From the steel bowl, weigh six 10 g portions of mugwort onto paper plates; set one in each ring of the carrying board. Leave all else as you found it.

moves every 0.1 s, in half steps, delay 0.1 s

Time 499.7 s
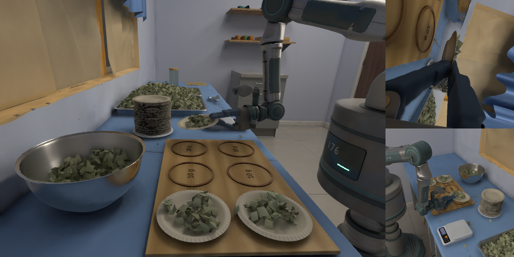C520 R516553445404507473493400498001e576455467

R479502391500482500500
R484502391500482500500
R487500391500482500500
R490500390500482500500
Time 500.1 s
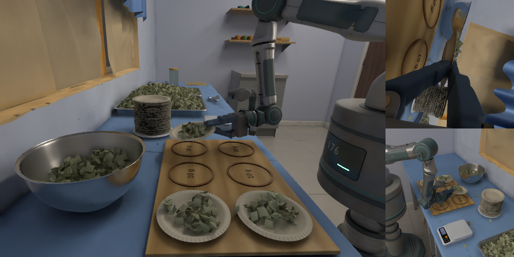C520 R511554423408507462493400497001e564456455

R494502388499480502500
R500502389499482502500
R504500396500482500500
R507498430500488500500
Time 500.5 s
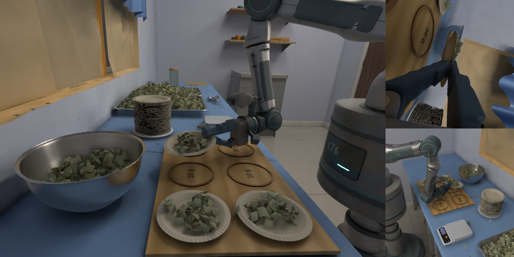C520 R510555401413507451494400497001e553458441

R505498473
R504498498
hold
hold
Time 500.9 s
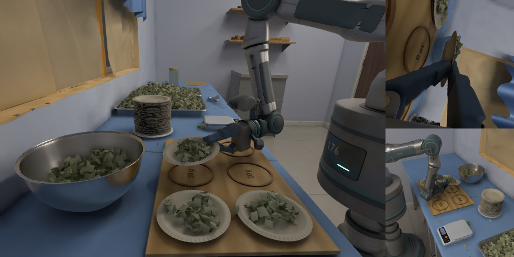C520 R510555393416507446494400497001e550458435

hold
R499502497501500498500
R495524492509500486500
R490548486515500476500
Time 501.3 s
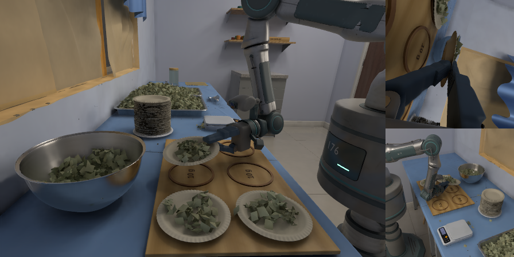C520 R510555393416507446494400497001e550458435

R491552487514500478500
R495540492511500486510
R501520498512500484506
R504506498515500476515
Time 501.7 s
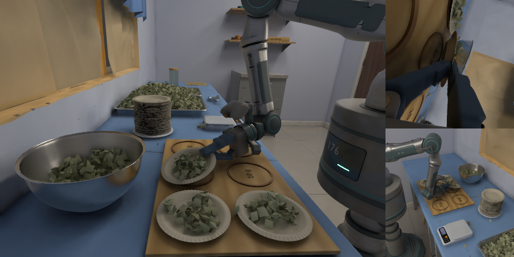C520 R508565391418522447481403488001e549457431

R502498497519500470500
R501498498520500468517
R497500498520500468500
R496502495520500468504
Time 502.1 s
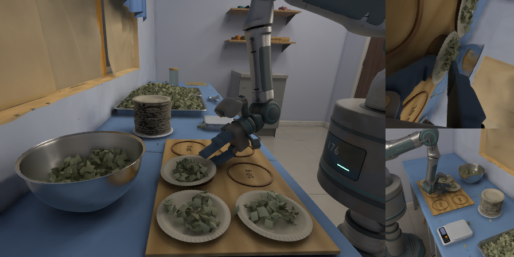C520 R508566391424543451464410477030e551444426

R494508494520500468500
R496510495518500471500
R498508496512500481500
R503502499
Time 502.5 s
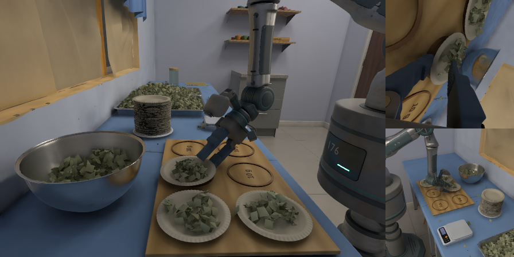C520 R507568390435564458446423466034e555432417

R513500506
R524498515
R531498518
R531492518
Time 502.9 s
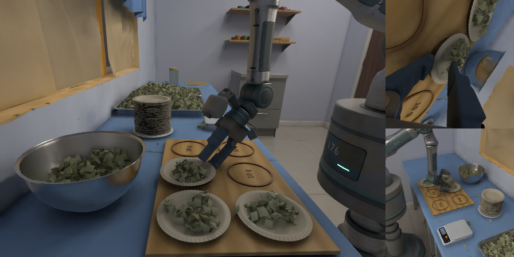C520 R509569391438567459444426464034e556431417

R528456515
R526422514
R518430509
hold
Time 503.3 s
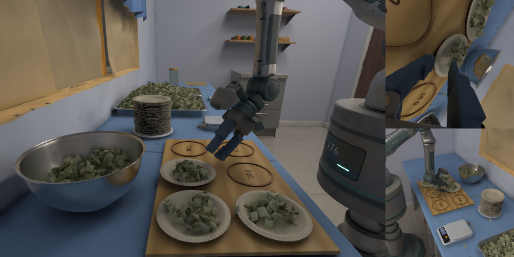C520 R514561395437567459444425464034e562424420

R499498497501500498500
R499500497
hold
R496504495503496495489
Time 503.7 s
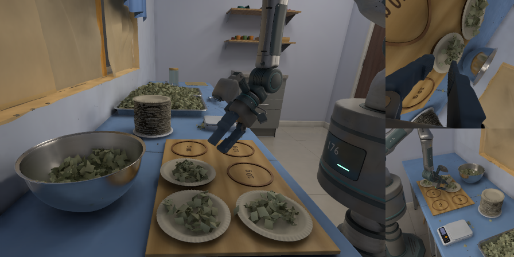C520 R515558395438567460443426464034e565420419

R479516489510486485500
R468528484517480477480
R462530484520476475500
R466530482521476476487
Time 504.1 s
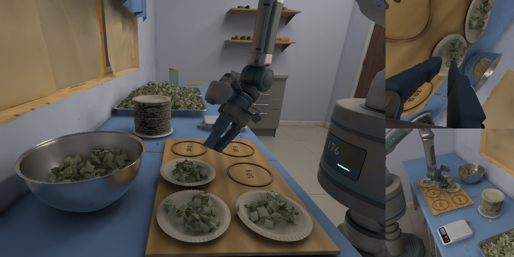C520 R511561394447574459440433455013e564420415

R464528484522476476500
R471532488520482480500
R479538493515488487500
R492540494
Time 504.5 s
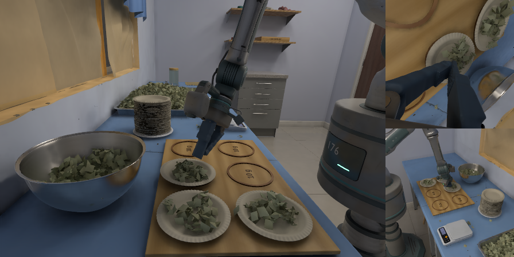C520 R504568390466587464439451437000e560423408

R499538496
R503528500
R507514504
R511502509
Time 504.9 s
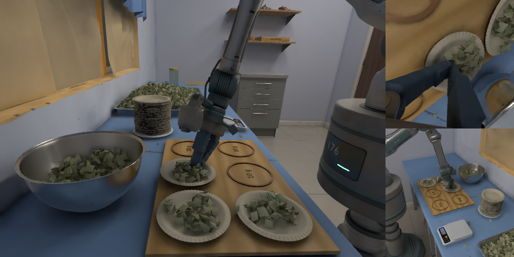C520 R503576390470589466440454435000e555429407

R512498510
R512498510
R511498509
R508490506
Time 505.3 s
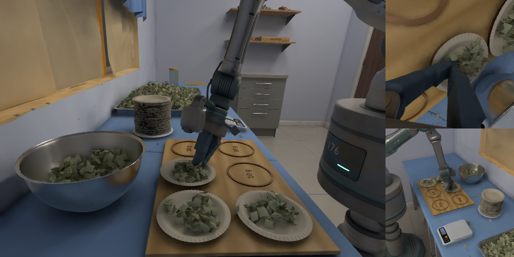C520 R505576392469589466440454435000e555429409

R501478499
R499464496
R500452497
R504446502
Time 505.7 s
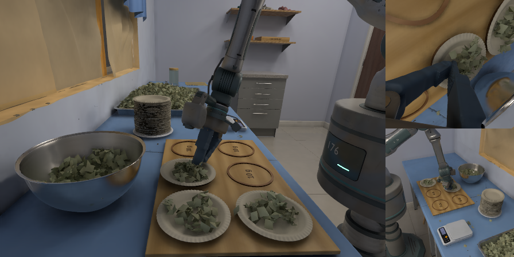C520 R505573392469589466440454435000e558426409

R506442503
R504454502
R503474500
hold
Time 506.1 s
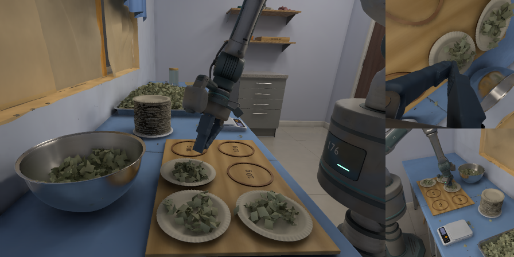C520 R506562393469589466440454435000e564418408

hold
R502520493506506495500
R503542486510514490500
R502554482512516489500
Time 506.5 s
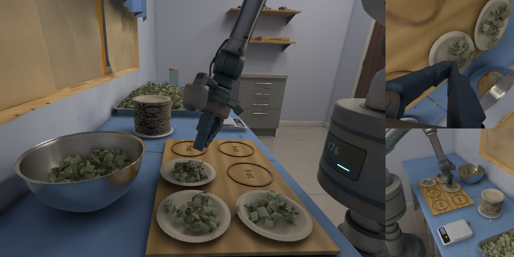C520 R506563393470590467438456435000e563418408

R501550484508514491500
R503536491507508495500
R504526496504504498500
R504518498
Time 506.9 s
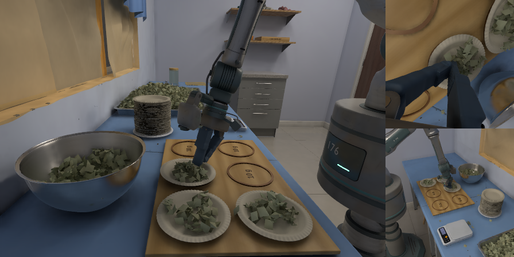C520 R505573390473593476430464439000e558425403

R503518500
hold
hold
hold
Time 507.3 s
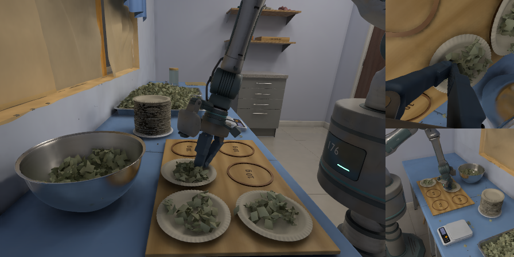C520 R506577390473593477429464439000e556427403

hold
hold
hold
hold
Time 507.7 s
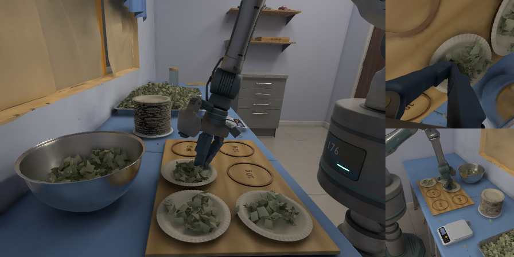C520 R506577390473593477430464439000e556427403

hold
R507498504
R513498509
R516498512
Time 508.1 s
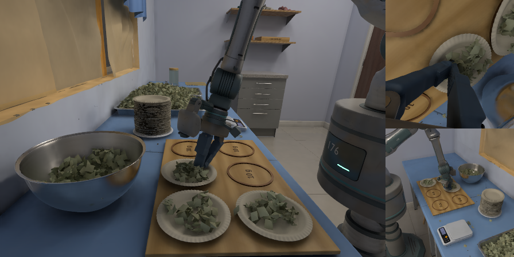C520 R506577390473593477430464439000e556427403

R516498511
hold
R507496501
R503486497
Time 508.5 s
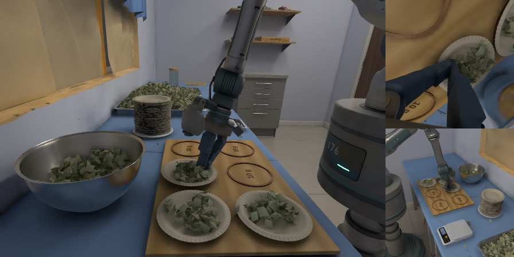C520 R508577392473593477430464439000e557426404

R501474498
R502458501
R506446502
R509440505
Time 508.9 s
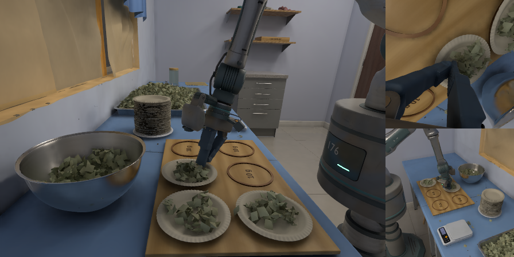C520 R508572392473593477430464439000e559423404

R510444503
R506464502
hold
hold
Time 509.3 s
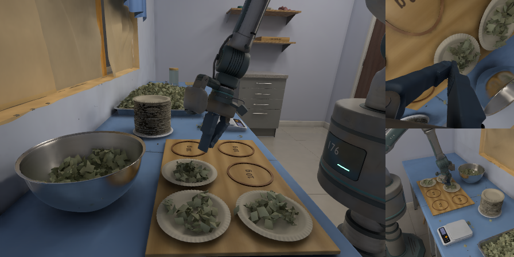C520 R509562393473593477430464439000e566415404

hold
hold
R494516498500488500500
R484536497500478500500
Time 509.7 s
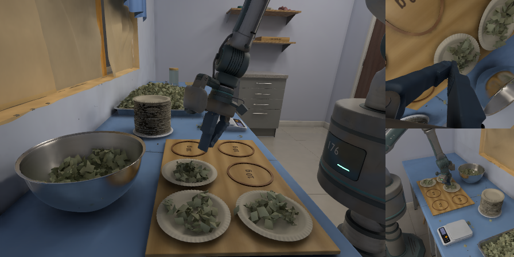C520 R509562393473593477430465439000e566415404

R476550497500472500500
R480548497499476501500
R489538497499484501500
R497528500500492500500
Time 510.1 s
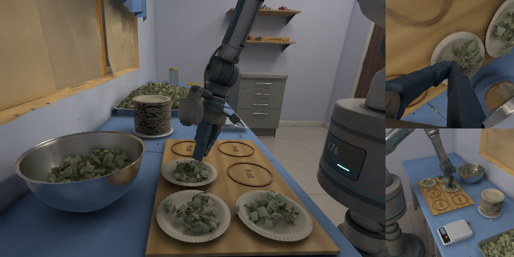C520 R505571393478593472440464428000e559424406

R500522500
R503520500
R505512504
R506502508
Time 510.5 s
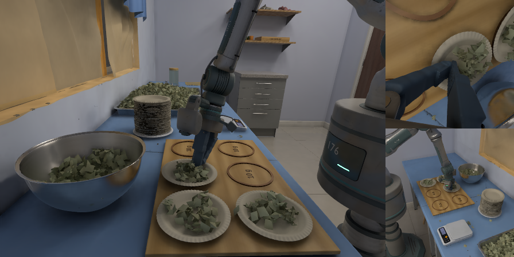C520 R505576393479594471443465426000e555429406

R509498511
R510498513
R510498513
R509498511
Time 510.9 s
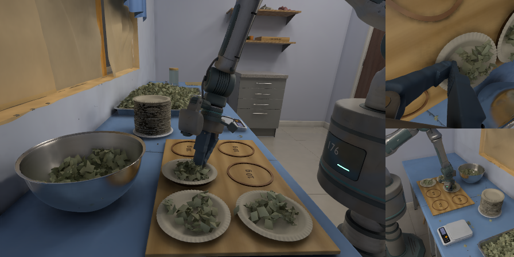C520 R506577395479593472443464426000e555429408

R508498507
R504498502
hold
hold
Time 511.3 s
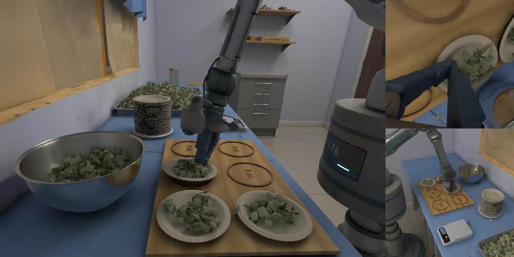C520 R507577397479593471443464426000e556429409

hold
hold
hold
hold
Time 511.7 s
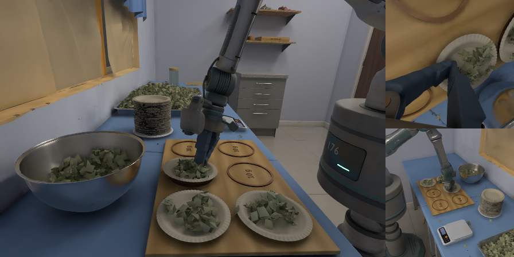C520 R506577397479593472443464426000e556429409

hold
R503488498
R502476496
R500458497
R503446500
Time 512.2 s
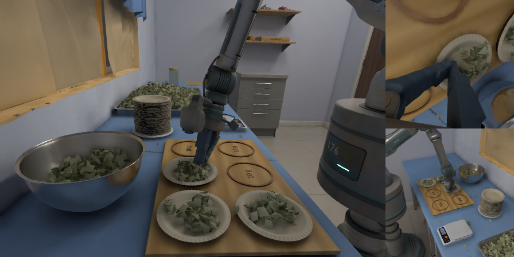C520 R506575396479593472443464426000e557427409

R504436505
R504438505
R504460502
R504484499
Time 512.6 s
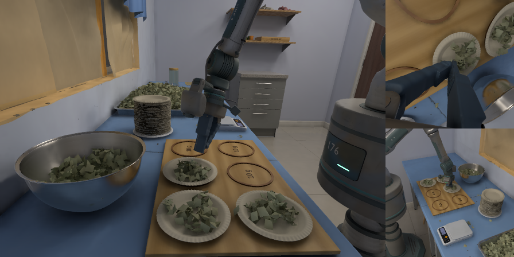C520 R507564397478593472443464426000e563419408

hold
hold
hold
R480488513507512509500
